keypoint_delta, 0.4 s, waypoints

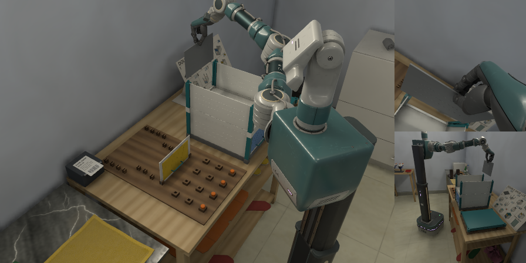R 7 740 1495, -4 100 1, -83 -4 56, 0, tips 15 39 123, 23 51 126, 7 51 125, -10 40 63, -20 38 54. Base. Camera 2010, 0 64 77, 100 0 0

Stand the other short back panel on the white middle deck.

R520512526499500501499500501t506537478i495479489m498483489r500500501l500500500 B500500500
